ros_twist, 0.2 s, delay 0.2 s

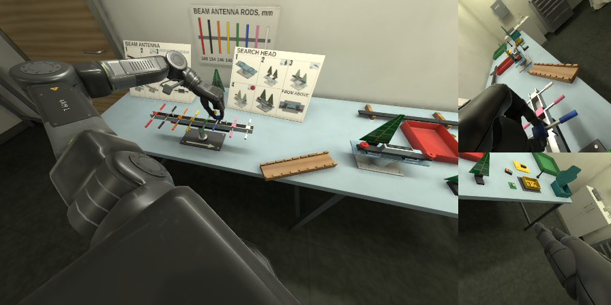R 296 -479 322, -8 -7 -99, 92 -39 -5, 30, tips 56 104 75, 27 143 97, 4 153 102, -18 144 97, -40 123 85. L 370 434 155, 12 -19 -97, -43 87 -22, 5, tips 14 -32 124, 16 -59 126, 7 -45 63, -10 -43 56, -22 -42 51. Base. Head 45 50. Camera 61 54 542, 43 45 -79, 70 -71 -2

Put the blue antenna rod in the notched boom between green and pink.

right_twist: {linear: {x: 0.000, y: 0.000, z: 0.000}, angular: {x: 0.00, y: 0.00, z: 0.00}}
right_gripper: {position: 0.029}
right_thumb: {thumb_x: 0.000, thumb_y: 0.000, thumb_z: 0.000}
right_index: {index_x: 0.000, index_y: 0.000, index_z: 0.000}
right_middle: {middle_x: 0.000, middle_y: 0.000, middle_z: 0.000}
right_ring: {ring_x: 0.000, ring_y: 0.000, ring_z: 0.000}
right_little: {little_x: 0.000, little_y: 0.000, little_z: 0.000}
left_twist: {linear: {x: 0.000, y: 0.000, z: 0.000}, angular: {x: 0.00, y: 0.00, z: 0.00}}
left_gripper: {position: 0.000}
left_thumb: {thumb_x: 0.000, thumb_y: 0.000, thumb_z: 0.000}
left_index: {index_x: 0.000, index_y: 0.000, index_z: 0.000}
left_middle: {middle_x: 0.000, middle_y: 0.000, middle_z: 0.000}
left_ring: {ring_x: 0.000, ring_y: 0.000, ring_z: 0.000}
left_little: {little_x: 0.000, little_y: 0.000, little_z: 0.000}
cmd_vel: {linear: {x: 0.000, y: 0.000}, angular: {z: 0.00}}
head: {pan: 0.00, tilt: 0.00}
